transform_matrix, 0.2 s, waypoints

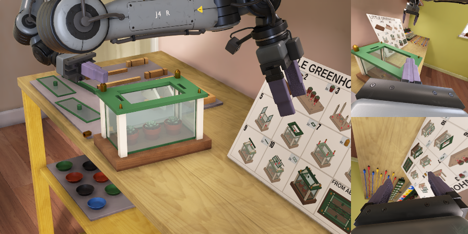R 405 -304 261, 32 -22 -92, 56 83 0, 94. L 62 76 195, 62 -77 -13, -78 -63 0, 0. Base. Camera -17 -1251 688, 18 89 -42, 98 -20 0
right matrix: -0.763 0.563 0.317 0.405 0.520 0.827 -0.215 -0.304 -0.383 0.000 -0.924 0.261; gripper: 0.094
left matrix: 0.084 -0.779 0.622 0.062 -0.104 -0.627 -0.772 0.076 0.991 0.000 -0.134 0.195; gripper: 0.000
base: 0.000 0.000 0.000

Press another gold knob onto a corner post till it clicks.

left matrix: 0.084 -0.779 0.622 0.062 -0.103 -0.627 -0.772 0.076 0.991 0.001 -0.133 0.195
